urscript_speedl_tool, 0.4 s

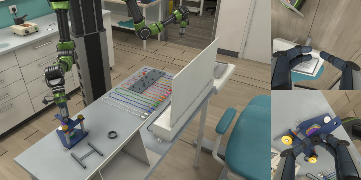R -383 774 933, 0 100 0, -33 0 94, 19, tips 0 -20 145, 12 17 147, -12 15 146. L 371 728 1881, 0 100 0, 34 0 94, 17, tips 0 18 130, 12 -17 131, -12 -16 130. Base. Camera 909, -2 55 83, 100 3 0

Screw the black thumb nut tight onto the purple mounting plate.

speedl(in_tool([-0.001, 0.001, 0.000, 0.00, 0.00, -1.86]), a=5) # right
rq_move(202) # right
set_thumb([0.000, -0.009, -0.001]) # right
set_index([0.000, 0.010, 0.001]) # right
set_middle([0.000, 0.008, -0.001]) # right
speedl(in_tool([0.000, 0.001, 0.001, 0.00, 0.00, 0.00]), a=5) # left
rq_move(220) # left
set_thumb([0.000, 0.000, 0.000]) # left
set_index([0.000, 0.000, 0.000]) # left
set_middle([0.000, 0.000, 0.000]) # left
set_base([0.000, 0.000, 0.000])
